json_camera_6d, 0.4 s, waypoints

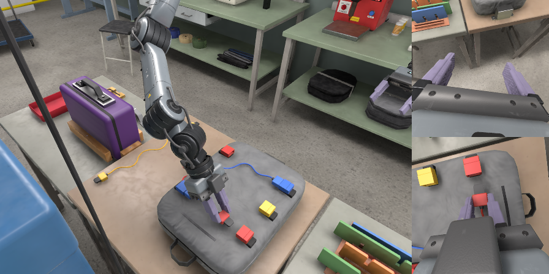R 37 193 711, 37 88 31, -69 48 -54, 29. L 599 -111 916, -63 77 13, -45 -49 75, 94. Base. Camera 747, 0 -75 -67
{"right": {"position": [0.037, 0.193, 0.711], "rotation": [0.623, 0.012, -0.782, -0.689, 0.481, -0.542], "gripper": 0.029}, "left": {"position": [0.599, -0.111, 0.916], "rotation": [-0.636, -0.415, -0.651, -0.446, -0.490, 0.748], "gripper": 0.094}, "base": [0.000, 0.000, 0.000]}

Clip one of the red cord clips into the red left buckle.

{"right": {"position": [0.048, 0.203, 0.711], "rotation": [0.637, 0.001, -0.771, -0.672, 0.492, -0.554], "gripper": 0.000}, "left": {"position": [0.599, -0.111, 0.916], "rotation": [-0.635, -0.415, -0.651, -0.446, -0.491, 0.748], "gripper": 0.094}, "base": [0.000, 0.000, 0.000]}
